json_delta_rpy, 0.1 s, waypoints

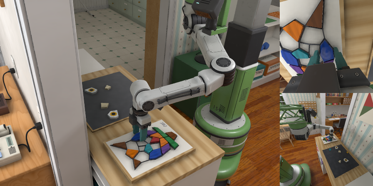R 785 208 40, 0 0 -100, 0 -100 0, 46. Base. Camera 1259 920 818, -46 -70 -55, -84 54 3

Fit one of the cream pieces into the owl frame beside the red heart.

{"arm": {"position": {"x": 0.1, "y": -3.5, "z": 14.6}, "rotation": {"roll": 0.4, "pitch": -0.2, "yaw": 0.4}, "grip": 0.53}, "base": {"forward": 0.3, "left": 0.0, "turn_left": 0.0}}
